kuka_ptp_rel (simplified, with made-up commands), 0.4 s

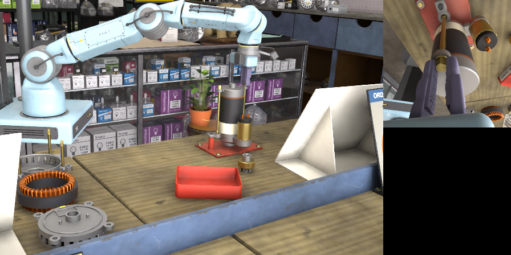R joints -3 63 -31 34 -6 105 102, 756 -67 224, 0 -1 -100, 51 -86 0, 12. Torso joints 582. Base. Camera 615 -1600 527, -2 96 -29, 100 3 3

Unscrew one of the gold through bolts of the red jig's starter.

PTP_REL {A1 2.08, A2 -0.04, A3 8.45, A4 -1.87, A5 -7.29, A6 0.10, A7 -42.47}
GRIP(0.0)
